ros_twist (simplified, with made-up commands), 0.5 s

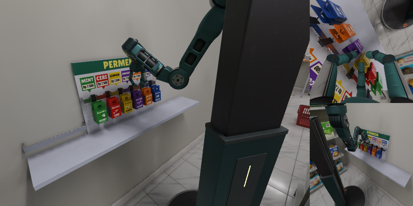R 368 294 277, 23 -3 -97, -84 50 -21, 26, tips 0 -21 152, 19 11 152, -19 11 153. Base. Camera -480 385 508, 90 -19 -38, -22 -98 -3

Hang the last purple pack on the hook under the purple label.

twist: {linear: {x: -0.074, y: -0.049, z: -0.041}, angular: {x: 0.21, y: -0.21, z: 0.03}}
gripper: {position: 0.027}
thumb: {thumb_x: 0.000, thumb_y: 0.000, thumb_z: 0.000}
index: {index_x: 0.000, index_y: 0.000, index_z: 0.000}
middle: {middle_x: 0.000, middle_y: 0.000, middle_z: 0.000}
cmd_vel: {linear: {x: 0.000, y: 0.000}, angular: {z: 0.000}}
